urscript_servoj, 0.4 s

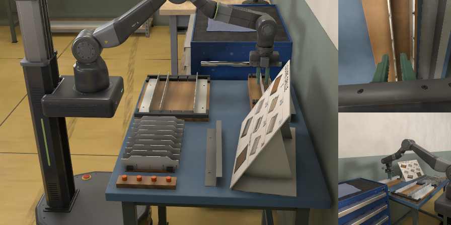R joints -3 65 39 0 76 -87, 768 -25 87, -1 0 -100, 100 0 -1, 20. Torso joints 464. Base. Camera 584 -1817 853, -10 89 -45, 100 9 -3
servoj([-0.0572, 1.1378, 0.6849, 0.0005, 1.3264, -1.5147])
rq_move(208)
set_torso([0.464])
set_base([0.000, 0.000, 0.0000])

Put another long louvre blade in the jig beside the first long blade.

servoj([-0.0574, 1.1470, 0.6863, 0.0005, 1.3164, -1.5145])
rq_move(255)
set_base([0.000, 0.000, 0.0004])
